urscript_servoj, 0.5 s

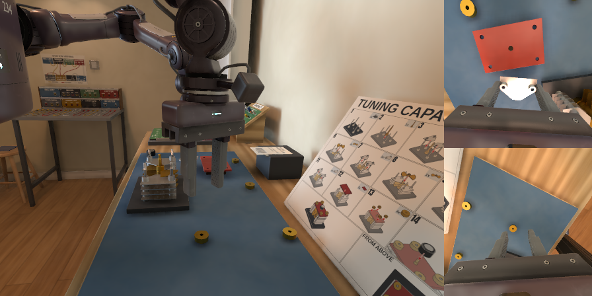R joints 131 44 -133 112 -68 21 -142, 456 -235 993, 0 -1 -100, -92 -39 0, 40. L joints 105 28 -117 96 -69 11 135, 498 128 915, 0 0 -100, -36 -93 0, 69. Torso joints 731. Base. Camera 380 -562 1148, 29 91 -29, 96 -29 4
servoj([2.2782, 0.7728, -2.3271, 1.9562, -1.1870, 0.3625, -2.4738]) # right
rq_move(163) # right
servoj([1.8352, 0.4941, -2.0380, 1.6722, -1.2044, 0.1919, 2.3634]) # left
rq_move(95) # left
set_torso([0.731])
set_base([0.000, 0.000, 0.0000])

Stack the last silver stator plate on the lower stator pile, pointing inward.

servoj([2.2768, 0.7714, -2.3273, 1.9538, -1.1863, 0.3628, -2.4746]) # right
servoj([2.0429, 0.3268, -2.0082, 1.8017, -1.1927, 0.3663, 2.0686]) # left
rq_move(104) # left
set_base([0.000, 0.000, -0.0002])
